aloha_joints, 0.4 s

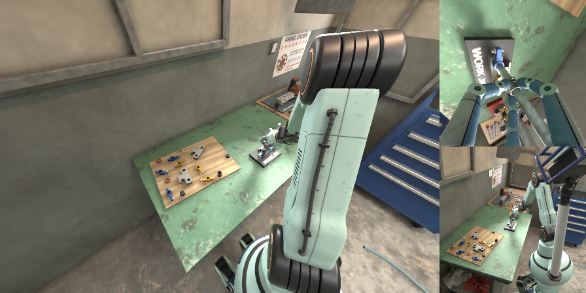R joints 55 20 125 97 22 -118, 329 -385 135, 51 -25 -83, 75 -35 56, 18, tips 0 -13 146, 15 8 147, -17 11 147. Torso joints 241. Base. Head -37 47. Camera 38 162 709, 55 -42 -73, -61 -80 0
[0.960, 0.354, 2.178, 1.692, 0.389, -2.064, 0.12, 0.000, -0.013, 0.146, 0.015, 0.008, 0.147, -0.017, 0.011, 0.147, 0.241, 0.000, 0.000, 0.000, -0.651, 0.815]

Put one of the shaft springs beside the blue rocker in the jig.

[0.944, 0.493, 2.184, 2.054, 0.427, -2.441, 0.02, -0.001, -0.008, 0.143, 0.002, 0.004, 0.141, -0.004, 0.002, 0.140, 0.241, 0.000, 0.000, 0.000, -0.651, 0.815]
